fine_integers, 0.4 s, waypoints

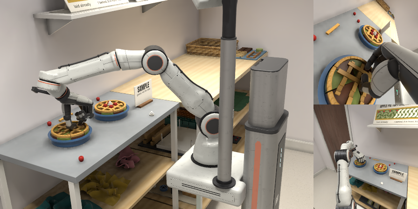R 599 225 908, -2 -2 -100, -1 -100 2, 5, tips 24 47 154, 25 86 157, 9 62 103, -14 57 93, -30 56 84. Base. Camera -468 1327 1564, 48 -80 -35, -86 -50 -4
59858,22543,90797,31191,-89,-362,519,2429,4744,15425,2498,8617,15709,904,6169,10298,-1423,5683,9292,-3016,5562,8356,0,0,0

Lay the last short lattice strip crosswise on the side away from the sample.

61152,21672,93299,31202,181,-63,514,2439,4752,15425,2475,8577,15691,897,6190,10433,-1423,5679,9395,-2974,5574,8371,-6,5,0
